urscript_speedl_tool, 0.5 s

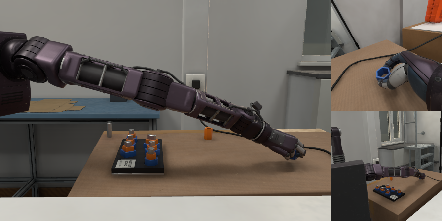R 375 279 839, 52 64 57, 73 1 -68, 32, tips 13 16 105, 19 60 106, 5 60 105, -8 35 48, -18 34 44. Base. Camera 321, 0 19 98, 100 -1 0

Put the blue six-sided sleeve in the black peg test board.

speedl(in_tool([0.046, 0.000, -0.039, 0.00, 0.00, 0.00]), a=5)
rq_move(203)
set_thumb([0.000, 0.000, 0.000])
set_index([0.000, 0.000, 0.000])
set_middle([0.000, 0.000, 0.000])
set_ring([0.000, 0.000, 0.000])
set_little([0.000, 0.000, 0.000])
set_base([0.000, 0.000, 0.000])
